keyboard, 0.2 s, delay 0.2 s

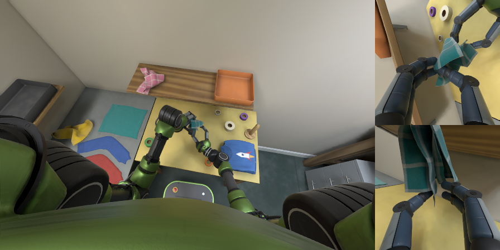R 67 796 389, -25 -13 96, 92 -34 19, 14, tips 0 -16 146, 12 15 147, -12 15 147. L 21 684 390, 54 62 57, -45 78 -43, 0, tips 0 6 141, 12 -9 145, -12 -6 144. Base. Camera 957, 0 89 46, 100 0 0

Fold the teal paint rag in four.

R> a2 r1 w2 x1 thumb 0 1 0 index 0 -1 0
